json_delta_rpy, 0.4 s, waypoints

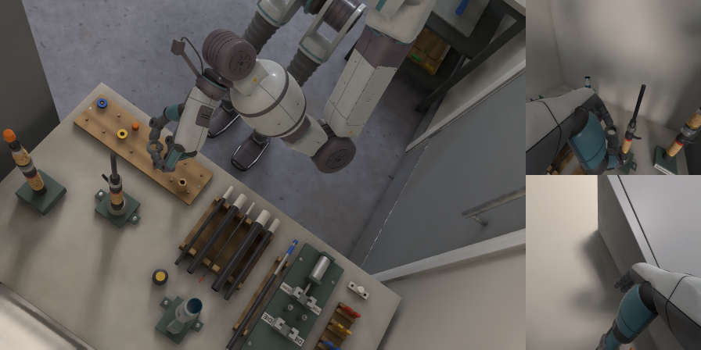R 585 -191 1483, 54 72 -43, 84 -48 25, 119, tips 21 -14 152, 30 130 154, 6 130 155. L 626 50 1007, 47 -37 -80, -64 -77 -3, 13, tips 24 -35 133, 26 -81 135, 9 -55 81. Camera 930 294 1957, -41 -4 -91, -62 74 25

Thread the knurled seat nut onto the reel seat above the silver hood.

{"right": {"position": {"x": 0.1, "y": -0.4, "z": -0.3}, "thumb": {"thumb_x": -0.1, "thumb_y": 0.0, "thumb_z": 0.0}}, "left": {"position": {"x": 39.9, "y": -8.6, "z": 83.3}, "rotation": {"roll": 0.1, "pitch": -0.3, "yaw": -9.9}, "grip": 0.00, "thumb": {"thumb_x": 0.0, "thumb_y": -2.0, "thumb_z": 0.0}, "index": {"index_x": 0.4, "index_y": 3.6, "index_z": -1.3}, "middle": {"middle_x": 0.0, "middle_y": 0.0, "middle_z": 0.6}}}
